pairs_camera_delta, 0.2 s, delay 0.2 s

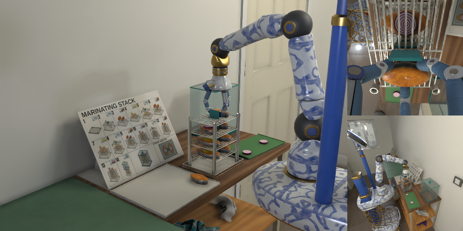R 181 -16 1632, 2 95 30, -33 -28 90, 45, tips 0 -29 146, 25 15 146, -29 17 147. Base. Camera 704, -1 -95 -30

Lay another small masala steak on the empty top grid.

position x=+0 y=+0 z=+0 grip=+8 thumb thumb_x=+0 thumb_y=-5 thumb_z=+0 index index_x=+4 index_y=+2 index_z=+0 middle middle_x=-4 middle_y=+2 middle_z=+0 | base forward=+0 left=+0 turn_left=+0.0
